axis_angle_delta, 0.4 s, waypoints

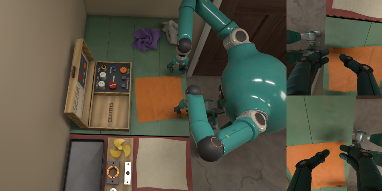R 388 -143 839, 1 0 -100, -100 -3 -1, 25, tips 0 -21 145, 12 22 146, -12 21 146. L 358 111 839, 1 0 -100, 100 5 1, 26, tips 0 22 145, 12 -21 147, -12 -21 146. Base. Camera 614 646 2126, -3 -44 -90, -100 -2 4

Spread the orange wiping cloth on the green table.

right position: -1.3 1.1 -3.9; rotation: 0.00 0.22 0.98 1.9; gripper: 2.3; thumb: 0.0 0.0 0.0; index: 0.0 -0.1 0.1; middle: 0.0 -0.1 0.1
left position: -0.2 -1.5 -4.1; rotation: 0.01 -0.01 1.00 3.6; gripper: 1.9; thumb: 0.0 -0.2 0.0; index: 0.0 0.2 0.0; middle: 0.0 0.2 0.0
